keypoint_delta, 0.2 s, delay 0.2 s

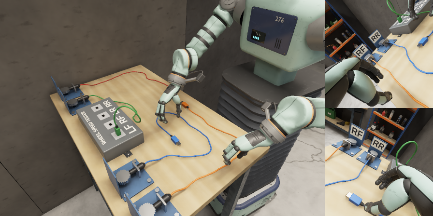R 18 454 533, 16 95 -26, -86 0 -51, 41, tips 13 12 104, 18 66 105, 3 66 105. L 189 467 365, -18 98 10, 93 13 35, 31, tips 13 -18 104, 18 -61 105, 4 -61 105. Base. Camera 546, -2 61 79, 100 3 0

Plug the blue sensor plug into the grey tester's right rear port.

R499500503503499502496499498t500500500i500500500m500500500 L499499503504500502496499499t500500500i500500500m500500500 B502505513
